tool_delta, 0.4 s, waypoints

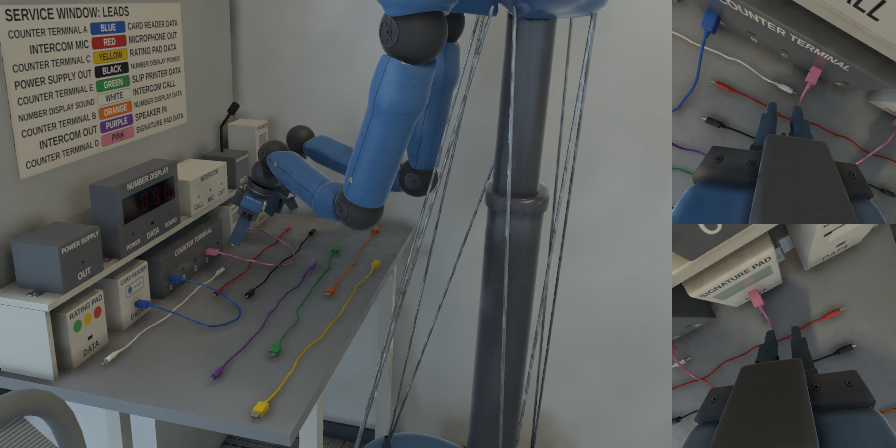R -164 558 1774, -35 91 23, 54 0 84, 22. L -232 559 1543, -42 91 2, 3 0 100, 22. Base. Camera 655, 0 32 95, 100 -1 0

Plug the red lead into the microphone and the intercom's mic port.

R506529507479501545500 L507464507521500457500 B500500500
